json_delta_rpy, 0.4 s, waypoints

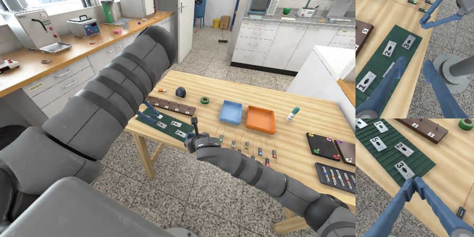R 515 163 58, 59 45 -66, 72 -66 20, 0. L 492 345 134, 16 -65 -74, -97 -23 -1, 38. Camera 93 34 628, 64 29 -71, 42 -91 0

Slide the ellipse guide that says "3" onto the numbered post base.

{"right": {"position": {"x": 2.9, "y": 8.0, "z": -8.0}, "rotation": {"roll": -0.1, "pitch": 0.3, "yaw": -0.6}}, "left": {"position": {"x": 44.8, "y": -72.9, "z": -60.0}, "rotation": {"roll": 1.7, "pitch": 0.4, "yaw": -17.7}}}
